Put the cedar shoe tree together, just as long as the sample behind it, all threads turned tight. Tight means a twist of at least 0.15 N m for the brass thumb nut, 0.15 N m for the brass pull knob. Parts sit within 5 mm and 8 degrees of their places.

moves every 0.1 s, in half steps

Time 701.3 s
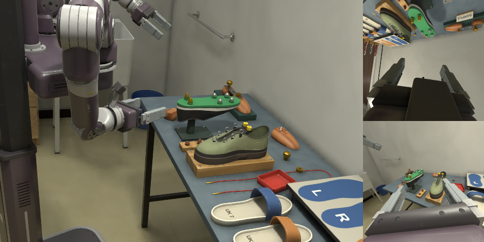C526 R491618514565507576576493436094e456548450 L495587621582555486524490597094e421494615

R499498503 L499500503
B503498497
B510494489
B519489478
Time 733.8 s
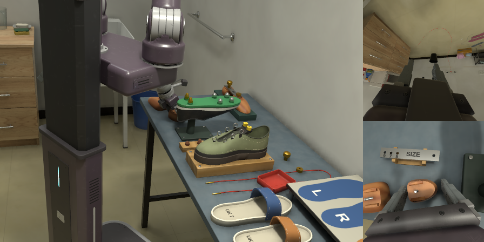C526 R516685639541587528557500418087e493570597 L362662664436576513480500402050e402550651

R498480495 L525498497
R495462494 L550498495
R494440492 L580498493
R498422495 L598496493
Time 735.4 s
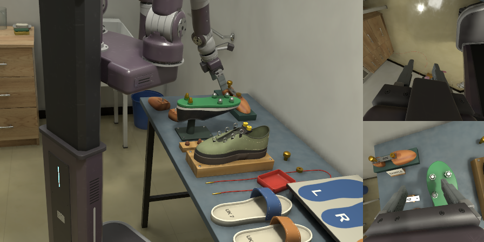C526 R558638626544587520526509404087e514529581 L451663659453588510538530413050e469545647

R592500432515572509500 L618506493521448473500
R590500431516572511500 L616508494519448474500
R587504430516572511500 L614508495517446475500
R586506428515572509500 L616508494515444476500
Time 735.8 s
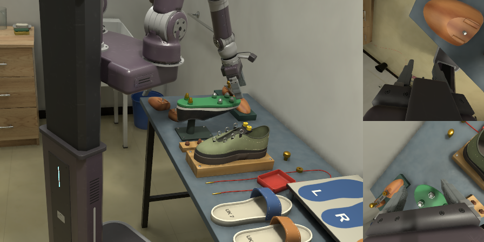C526 R576639613544589508478520404087e525529578 L474665657465593507570531436050e477545642

R584510427513572510500 L618510493515444474500
R579512427514572511500 L616512494513444475500
R577516426516572511500 L614514495509444476500
R576520424516572511500 L614516495507444477500
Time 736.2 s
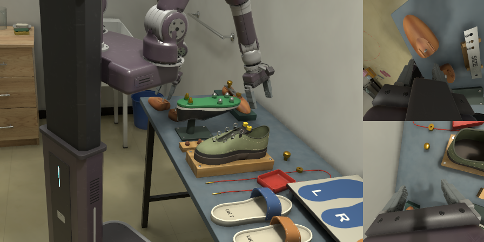C526 R596643595536593495426525438087e540531576 L502668655481598503596519479050e484550639

R572524422516574511500 L616520494507442477500
R569530423515572509500 L611522494505444478500
R564538423513572510500 L608524496501446478500
R559544426514572511500 L589522498500454480500
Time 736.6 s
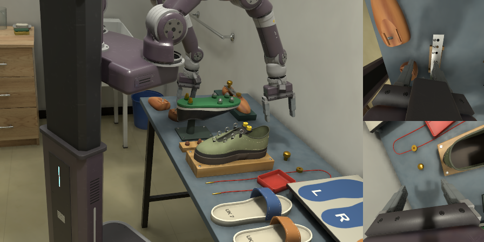C526 R611650578523597489403522490087e555538570 L527673654495600500598505520050e490560637

R555550427516572511500 L561516499500468485500
R550556430515570509500 L533506501500482491500
R545562434515570509500 L513500501500492496500
R539564441515568509500e549582458
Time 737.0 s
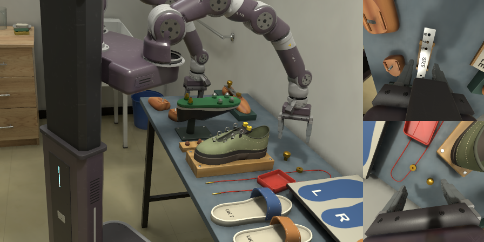C526 R622663563509599492410512542087e567554560 L533674653499600500595501532050e492564636

R534562450515562509500
R527560457512554508500 L496500502
R524552465511546504500
R516542473508538503500
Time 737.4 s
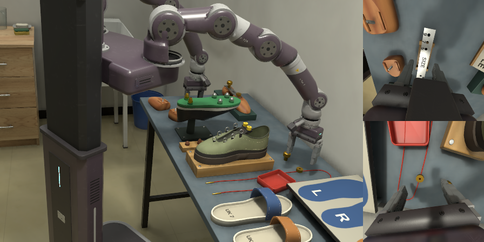C526 R628675555502600498430503572087e573572551 L533675654500600500595500532050e492564636

R510528483505526502500
R505516491504514500500
R499506498502506499500
hold
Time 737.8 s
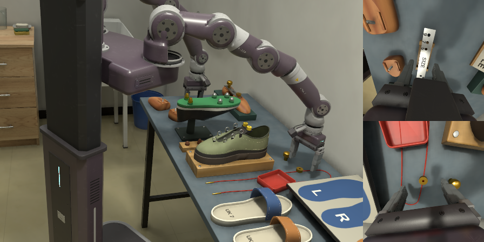C526 R630679552500600500441500580087e573581549 L533675654500600500595500532050e492565636

R496498500500500500500
hold
hold
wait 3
R495494502 L496498500
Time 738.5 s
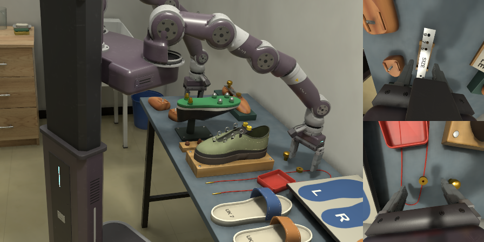C526 R630680552500600500441500580087e573581549 L533675654500600500595500532050e492565636

R493494503
hold
hold
L497506499
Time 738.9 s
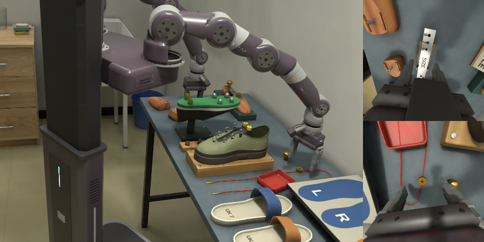C526 R629679553500600500441500580087e573580549 L533675654500600500595500532050e492564636

L498514501500498500500
L496520502
L496524502
L499520503
